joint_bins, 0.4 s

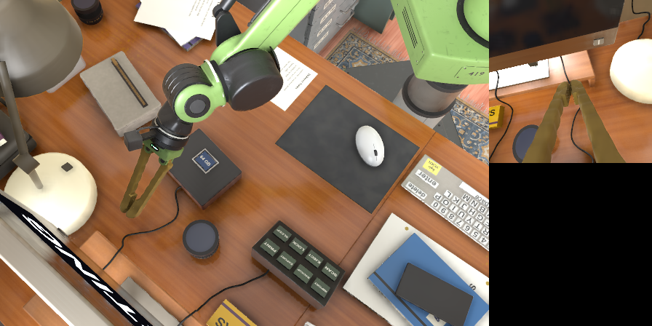R joints 74 44 140 26 48 -35, 377 -854 167, 49 -55 -68, -75 -66 0, 0. Torso joints 251. Camera 647 -685 987, -37 6 -93, 15 99 1

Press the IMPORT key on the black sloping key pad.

109 109 141 105 135 155 0 128
